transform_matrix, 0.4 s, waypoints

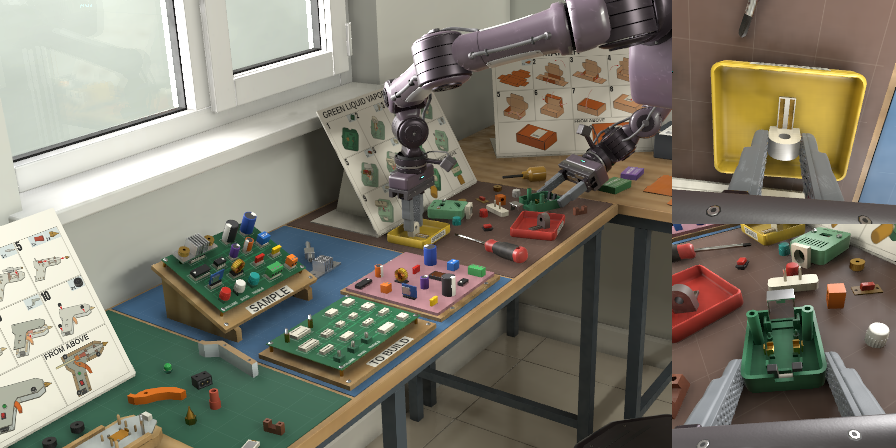R 450 -84 758, 21 87 -45, 97 -23 -1, 65. L 535 275 773, 0 0 -100, -27 96 0, 25. Base. Camera -827 1508 1478, 75 -56 -36, -62 -78 -6
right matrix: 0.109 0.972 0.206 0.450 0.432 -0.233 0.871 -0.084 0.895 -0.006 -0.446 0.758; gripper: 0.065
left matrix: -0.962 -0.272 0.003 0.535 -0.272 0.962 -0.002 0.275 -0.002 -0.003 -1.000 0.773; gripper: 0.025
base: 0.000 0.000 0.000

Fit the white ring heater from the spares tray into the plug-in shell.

right matrix: 0.111 0.972 0.206 0.450 0.435 -0.234 0.869 -0.083 0.893 -0.007 -0.449 0.758; gripper: 0.056
left matrix: -0.962 -0.271 0.004 0.536 -0.271 0.962 -0.003 0.275 -0.003 -0.004 -1.000 0.790; gripper: 0.000
